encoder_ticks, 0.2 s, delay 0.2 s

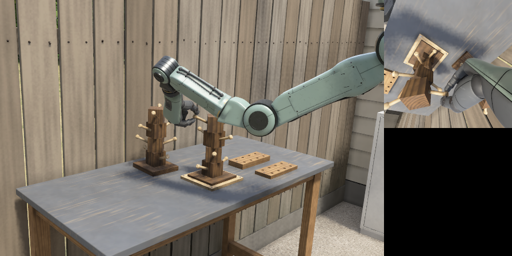R joints -33 51 66 -42 -109 -79, 710 192 247, 28 -92 -28, 25 36 -90, 4, tips 19 40 149, 21 73 150, 8 53 79, -13 51 70. Torso joints 673. Camera -493 1048 569, 79 -56 -24, -57 -82 4
1670,2626,2797,1566,812,1150,4,19,40,149,21,73,150,8,53,79,-13,51,70,673

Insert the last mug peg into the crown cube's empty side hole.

1670,2626,2797,1566,812,1150,14,19,33,149,20,79,150,8,54,83,-13,49,75,673
